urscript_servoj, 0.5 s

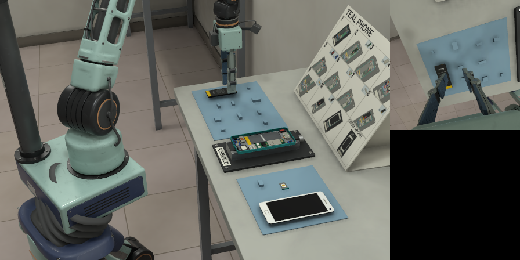R joints -23 28 -15 97 8 55 29, 526 99 67, 1 -1 -100, -41 -91 0, 46. Torso joints 303. Base. Camera -418 -1051 862, 48 69 -54, 80 -60 -5
servoj([-0.4053, 0.4928, -0.2673, 1.6955, 0.1437, 0.9676, 0.5113])
rq_move(170)
set_torso([0.303])
set_base([0.000, 0.000, 0.0000])

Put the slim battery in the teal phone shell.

servoj([-0.4590, 0.5531, -0.2429, 1.6552, 0.1573, 0.9393, 0.5840])
